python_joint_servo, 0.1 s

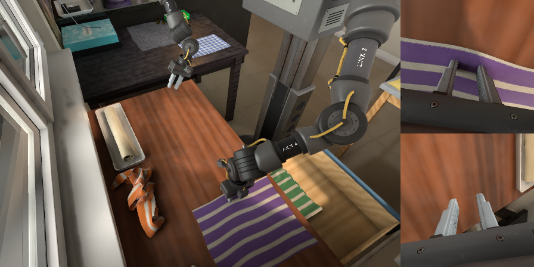R joints 71 39 -131 114 -18 -61 49, 444 -261 911, 53 0 -85, 85 -4 53, 30. L joints 45 35 -71 62 -63 -27 11, 493 346 813, 0 0 -100, -100 7 0, 32. Torso joints 940. Camera 783 602 1606, -32 -57 -76, -86 51 -1
right.servo_j([1.233, 0.681, -2.292, 1.995, -0.306, -1.067, 0.853])
right.gripper.move(0.030)
left.servo_j([0.777, 0.605, -1.232, 1.087, -1.102, -0.464, 0.185])
left.gripper.move(0.032)
torso.move(0.940)

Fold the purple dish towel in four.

right.servo_j([1.233, 0.678, -2.288, 1.993, -0.315, -1.064, 0.859])
left.servo_j([0.776, 0.599, -1.234, 1.071, -1.094, -0.460, 0.175])
left.gripper.move(0.026)
